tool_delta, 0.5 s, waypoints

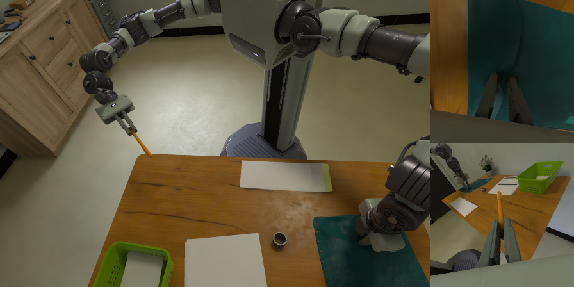R -331 545 475, 58 36 -73, -79 0 -62, 9. L 319 700 173, 0 100 0, -3 0 -100, 21. Camera 1450, -9 79 60, 99 12 0

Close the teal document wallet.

R500500500500500500492 L500500451500500500505
